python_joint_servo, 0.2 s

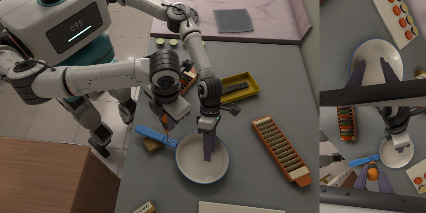R joints 109 1 -100 45 -69 96 142, 569 -31 212, 0 1 -100, 99 -13 -1, 28. L joints 84 13 -98 47 -80 45 -134, 716 38 34, 42 -41 -81, 15 -85 50, 48. Torso joints 388. Base. Camera 758 -242 798, -36 35 -86, 75 66 -4
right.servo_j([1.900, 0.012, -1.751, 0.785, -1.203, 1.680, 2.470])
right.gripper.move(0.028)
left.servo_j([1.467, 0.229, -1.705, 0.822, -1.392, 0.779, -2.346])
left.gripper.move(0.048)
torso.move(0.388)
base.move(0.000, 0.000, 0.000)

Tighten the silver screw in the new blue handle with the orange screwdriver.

right.servo_j([1.905, 0.007, -1.755, 0.773, -1.198, 1.683, 2.557])
right.gripper.move(0.000)
left.servo_j([1.453, 0.220, -1.702, 0.803, -1.385, 0.782, -2.362])
